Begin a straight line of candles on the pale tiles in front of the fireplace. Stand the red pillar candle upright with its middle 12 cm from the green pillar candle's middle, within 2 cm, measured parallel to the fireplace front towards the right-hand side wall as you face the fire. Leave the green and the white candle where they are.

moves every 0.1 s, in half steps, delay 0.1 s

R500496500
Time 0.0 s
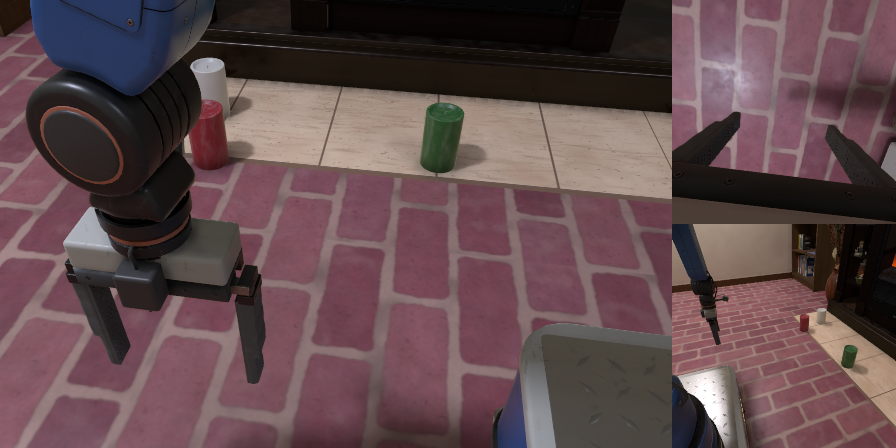C541 R464622335501600500599499484128

R503496512
R510496531
R520496560502498502500
R528496584502496504500
R533496601504492506500
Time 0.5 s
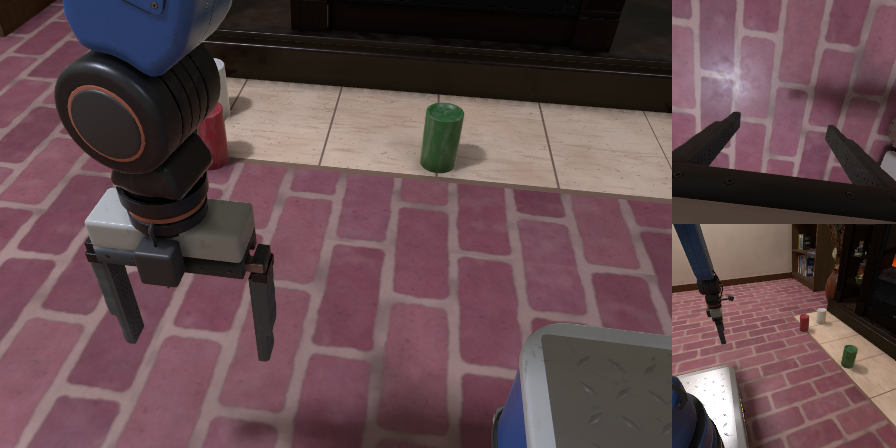C541 R468622347499600500599501485128

R534496607504488506500
R534496609506484504500
R534496609506480504500
R534496609508478505500
R534496609510476505500
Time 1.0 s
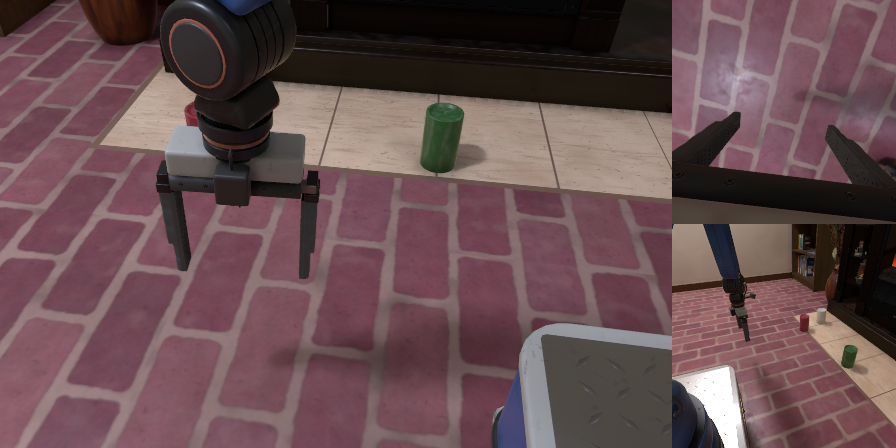C541 R476622375494600503600506501128

R534496609510476505500
R532496611510474505500
R534496611512472503500
R534496609512472503500
R534494609512472501500
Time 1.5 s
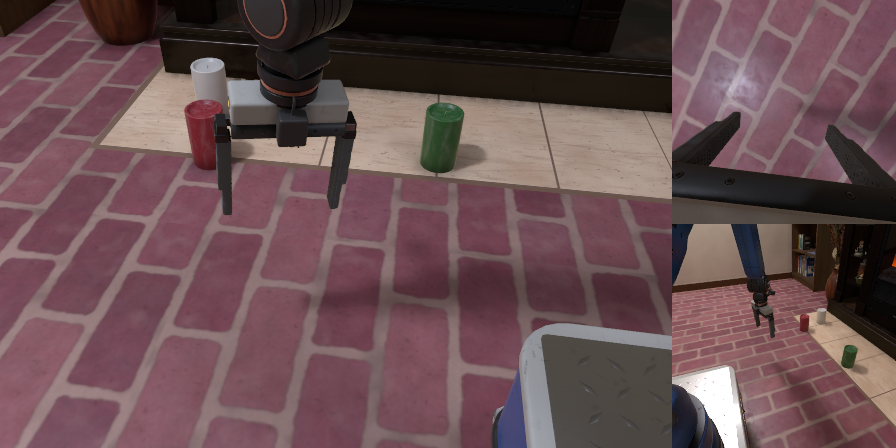C541 R485622403489599509596509525128

R534494609512474501500
R536496609512474501500
R536496611514476501500
R536496609512478499500
R534494609512480499500
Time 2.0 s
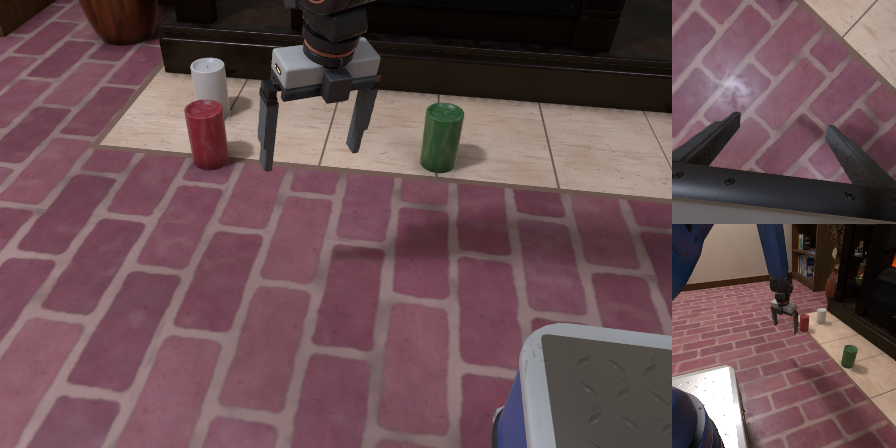C541 R494622431485598515588506547128

R534496609512484497500
R535494605510486497500
R530494588508490499500
R523496568
R513496539504498500500
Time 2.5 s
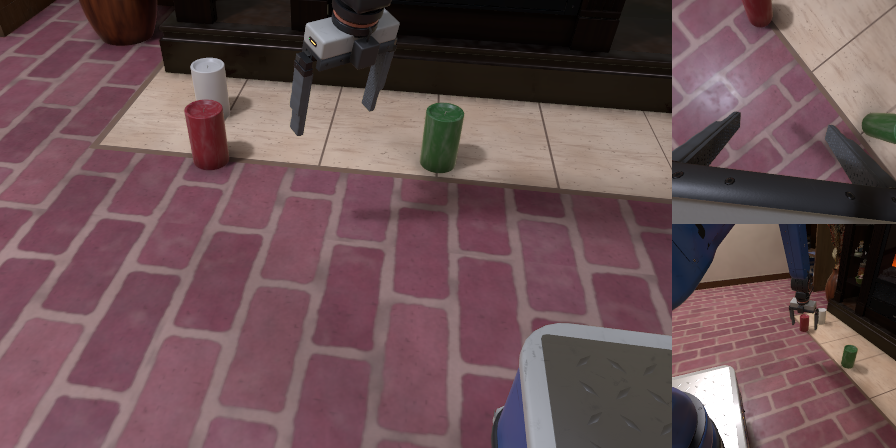C541 R501622456485597520582501557128

hold
R500494502
hold
hold
hold
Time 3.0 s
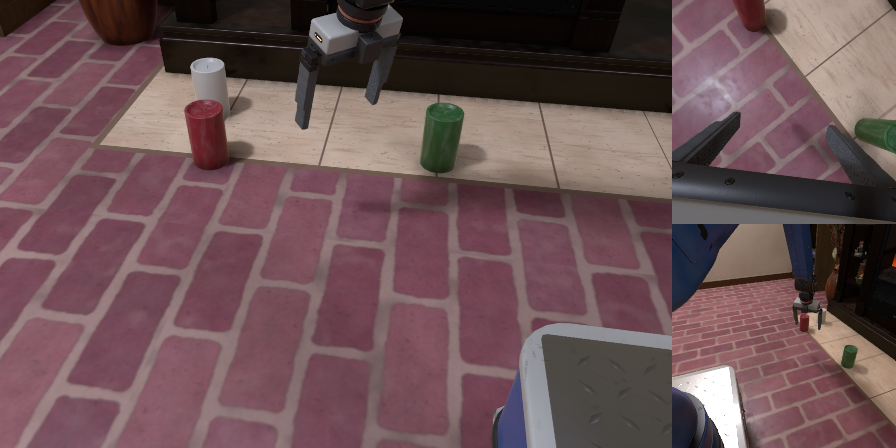C541 R502622458485597521582500557128

R500494500
R500490498
hold
hold
hold
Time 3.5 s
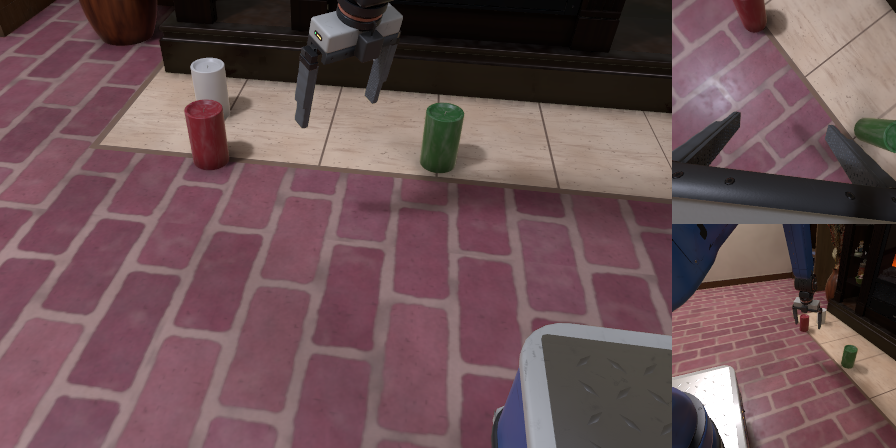C541 R502621457485597521582500558128

R481498509502498500486
R458500521
R431506535506496504500
R415510544508494507500
R404512551511494509500
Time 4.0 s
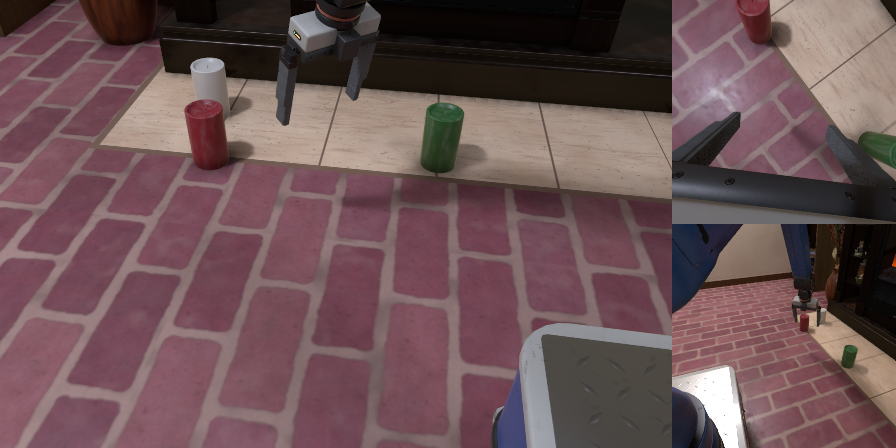C541 R489623464482596523580500560128

R400512553513494509500
R400514553513494511500
R400514555513494511500
R402518555513496511500
R402522553513496511500
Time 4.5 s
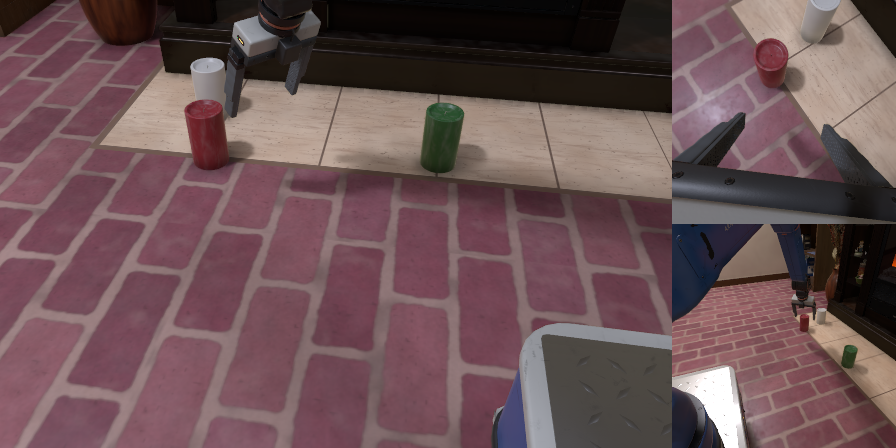C541 R464628478474591532577500564114

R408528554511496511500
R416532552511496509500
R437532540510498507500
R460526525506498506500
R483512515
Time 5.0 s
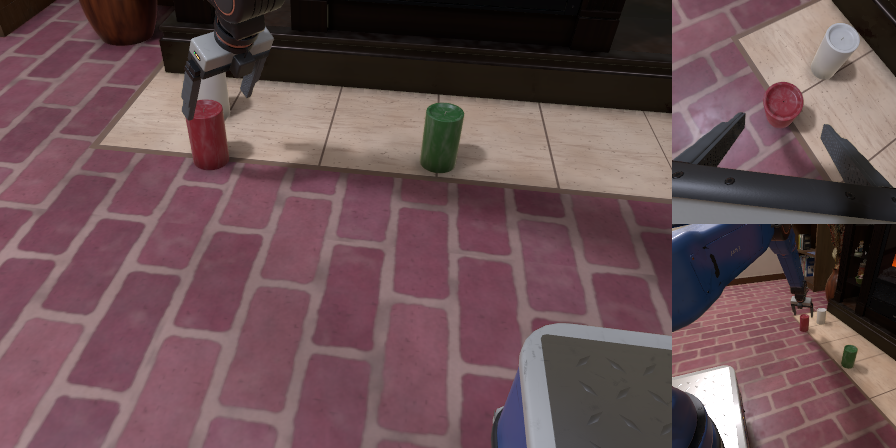C541 R445637489468587537575500566114

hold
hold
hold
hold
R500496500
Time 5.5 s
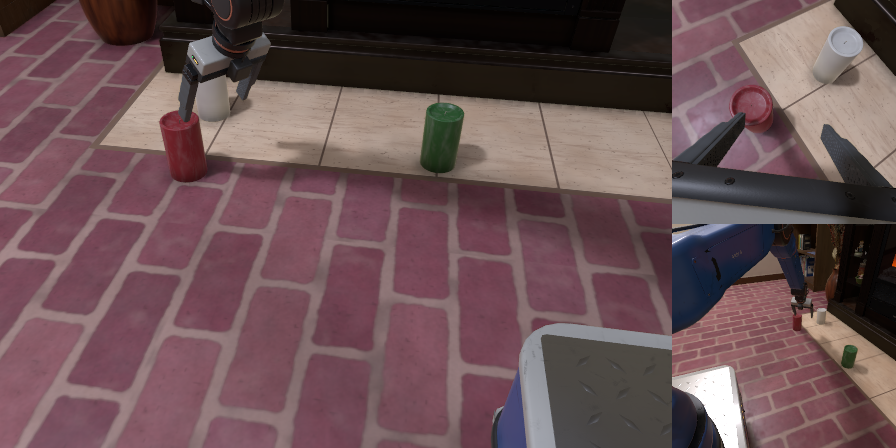C541 R445638490467587537575500566114

R494496496
R485498487500498498500
R472498476498496498500
R458502467496494498500
R458502465496494498500
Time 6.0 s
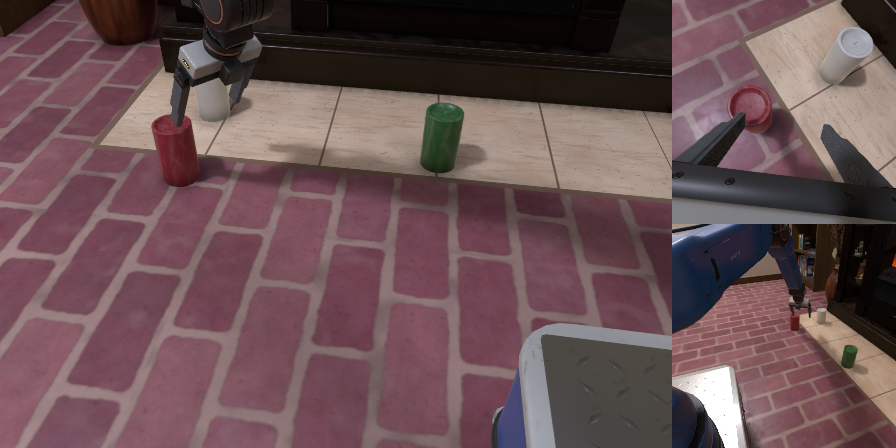C541 R439638486467588536574500568114

R466502469498496498500
R479498482500498498500
hold
hold
hold
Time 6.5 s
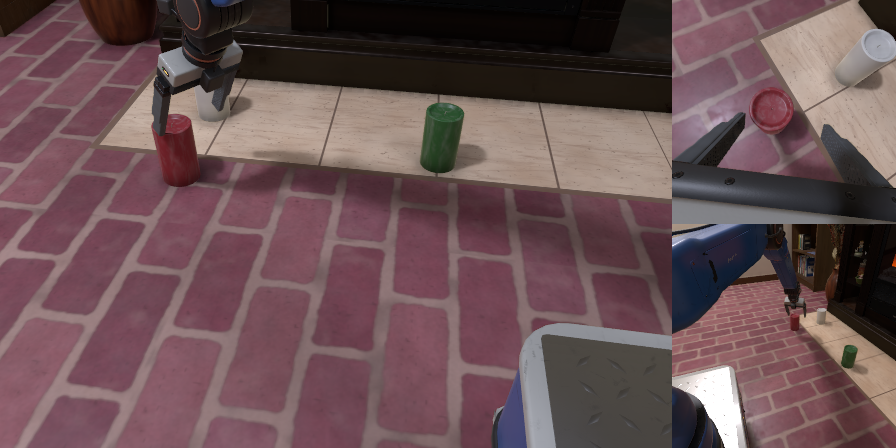C541 R434639482468588534572499569114

R490506497500498500500
R480520499
R472542502500498502500
R467554508500498502500
R467564514
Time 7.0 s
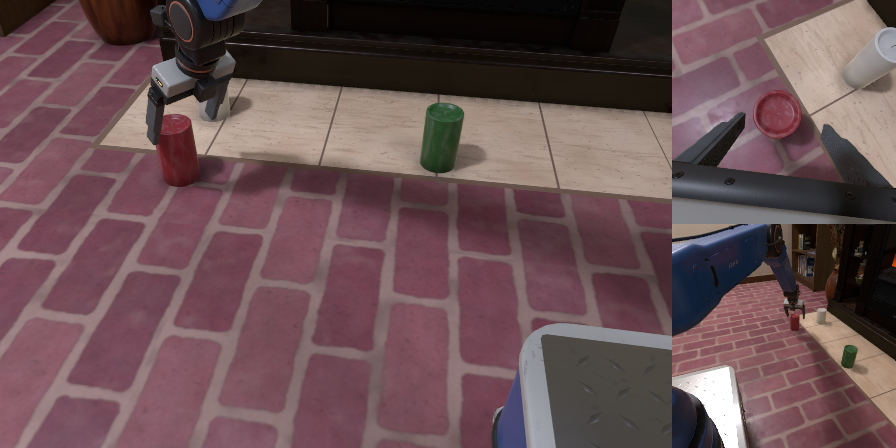C541 R429648482467588533571500570114

R469560518
R477548516
R483534513502498500460
R491516509502498502460
R498506506502500502460
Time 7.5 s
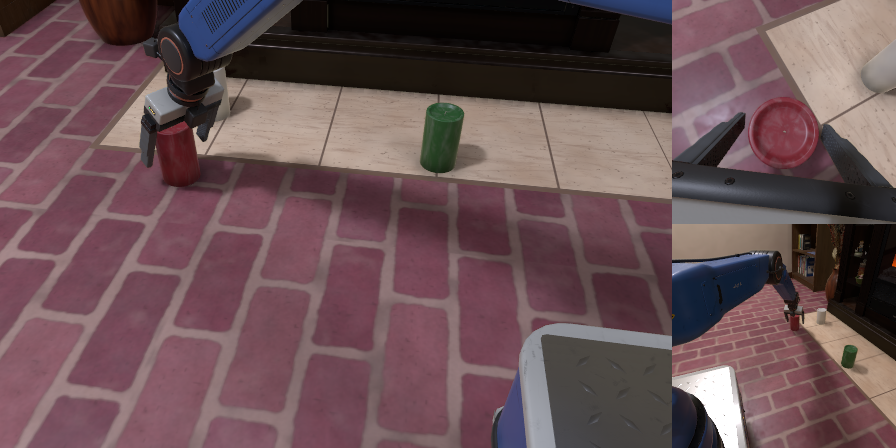C541 R424661486467589533570500571110

R498496504500502502460
R498496500500500500460
R502496500500500500460
R500494498502500500460
R500494500500500500460
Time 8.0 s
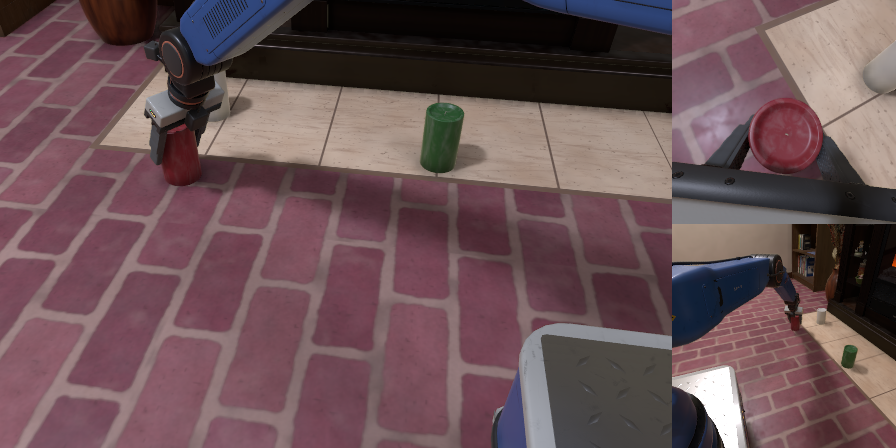C541 R423661486467588533571500571072

R500494500500500500490
R500494500500500500490
R500494500500500500490
R500494500500500500490
hold
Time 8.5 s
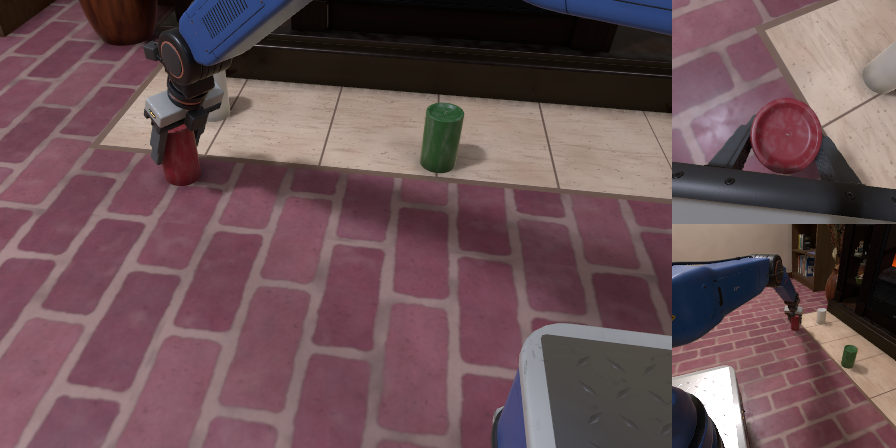C541 R423661486467588533571500571070

hold
hold
hold
hold
R502494500
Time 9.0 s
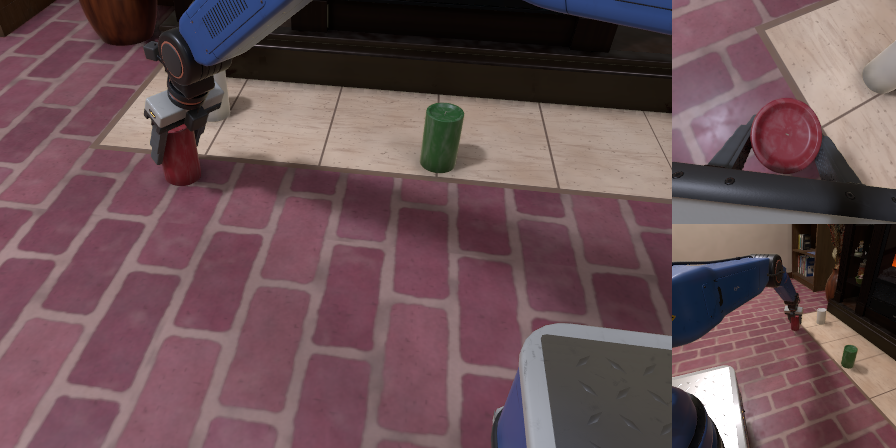C541 R423661486467588533571500571070

hold
hold
R502478500
R502458500
R502428502
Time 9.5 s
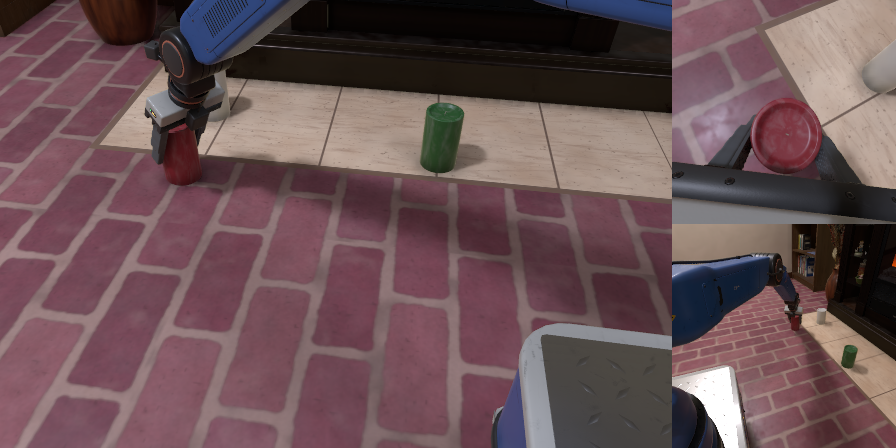C541 R424658486467588533571500571070

R508410501
R518404501500502500500
R528412500
R532436500500502500500
R528458502500502500500
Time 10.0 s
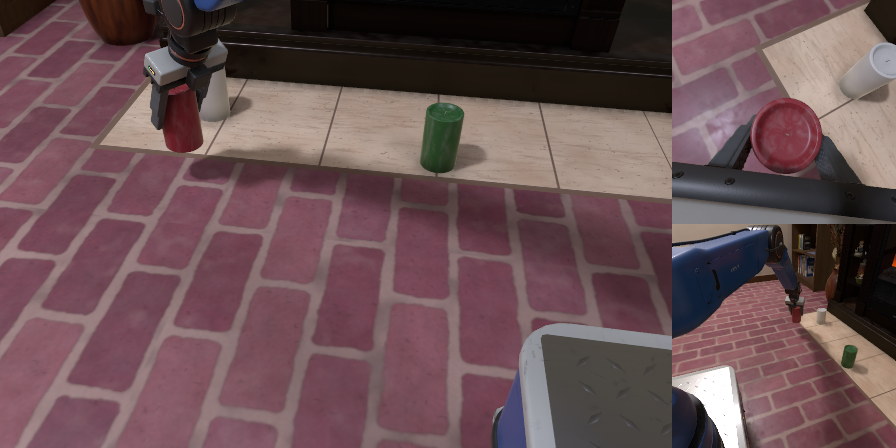C541 R429639487467588534572500570070

R516480499
R506486500
hold
hold
R522486502500502500500
